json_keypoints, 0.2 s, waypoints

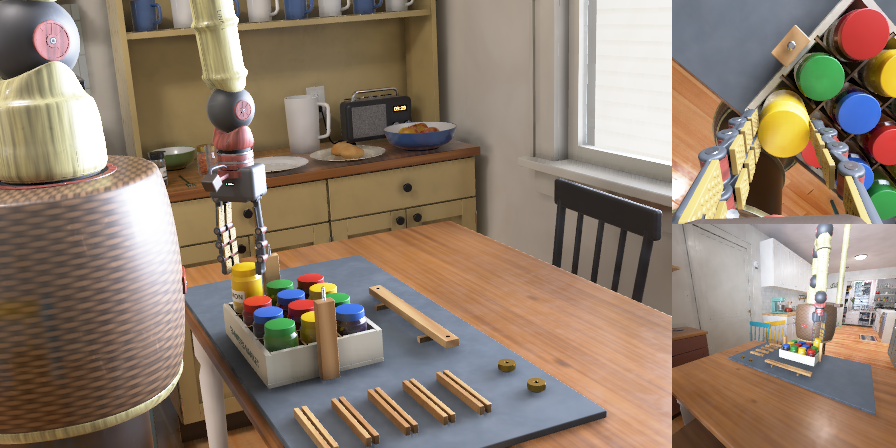R 310 198 159, -1 1 -100, 83 -56 -1, 48. Camera 224 -1235 608, 17 95 -26, 98 -20 -7
{"arm": {"points": [310.8, 197.6, 278.7, 281.5, 217.7, 159.1, 338.1, 179.2, 158.4]}}

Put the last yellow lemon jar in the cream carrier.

{"arm": {"points": [310.6, 197.5, 274.3, 283.0, 216.6, 154.6, 336.5, 180.2, 153.9]}}
